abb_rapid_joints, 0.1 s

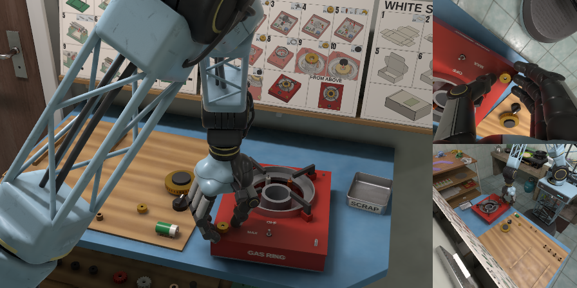R joints 55 32 48 125 -38 39 -109, 561 -134 89, 0 1 -100, -62 78 1, 33, tips 0 -29 176, 30 26 178, 0 27 179, -30 26 178. Torso joints 474. Camera -261 -446 857, 78 31 -55, 37 -93 0
MoveAbsJ [54.9,32.1,47.9,124.6,-37.8,39.1,-109.2], vmax, fine, tool0;
g_MoveTo 33.1;
Set_thumb [0.0,-29.0,175.9];
Set_index [30.3,25.7,178.1];
Set_middle [0.0,27.4,178.8];
Set_ring [-30.3,26.2,177.8];
Set_torso [473.7];

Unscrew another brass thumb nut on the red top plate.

MoveAbsJ [50.3,29.6,42.0,124.5,-32.2,37.5,-87.1], vmax, fine, tool0;
g_MoveTo 33.2;
Set_thumb [0.0,-28.8,175.6];
Set_index [30.3,26.0,177.8];
Set_middle [0.0,27.4,177.8];
Set_ring [-30.3,26.6,178.3];
Set_torso [472.7];
